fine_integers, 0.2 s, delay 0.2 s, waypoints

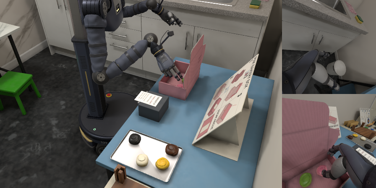R 490 -285 114, 52 13 -84, 35 -94 7, 57, tips 15 11 124, 23 83 125, 6 83 125, -10 40 66, -21 39 59. L 454 275 133, 73 -46 -50, -26 -87 42, 96, tips 15 12 123, 24 -105 124, 6 -106 125, -10 -40 66, -22 -39 60. Base. Camera 515 -1378 890, -15 75 -64, 98 17 -3
48994,-28523,11430,-29307,-5561,-8671,5692,1480,1088,12426,2342,8287,12519,626,8274,12505,-988,4016,6575,-2105,3902,5932,45398,27549,13275,23546,-627,11665,9600,1505,1229,12299,2391,-10536,12436,594,-10614,12531,-997,-3987,6631,-2157,-3900,6004,0,0,0

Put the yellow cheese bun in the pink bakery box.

47220,-38593,11276,-29649,-5389,-8312,5632,1493,1153,12425,2322,8257,12496,623,8280,12501,-991,4014,6585,-2075,3906,5938,45430,27561,13307,23550,-623,11662,9600,1502,1195,12310,2262,-10563,12425,550,-10616,12531,-1010,-4027,6609,-2090,-3879,6058,80,-3,-2
